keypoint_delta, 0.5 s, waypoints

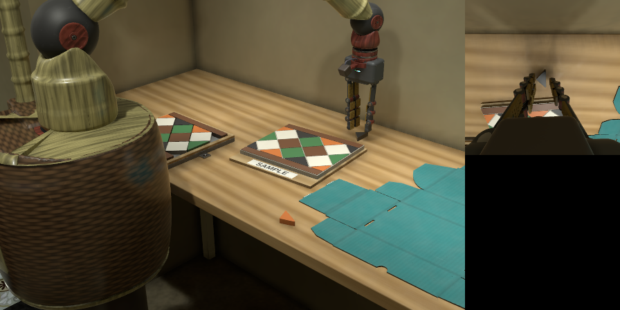R 312 664 1548, -1 100 0, 71 1 -70, 33. Base. Camera 709, -2 43 90, 100 5 0

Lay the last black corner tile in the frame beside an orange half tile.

R497515502504500501503499500 B500500500
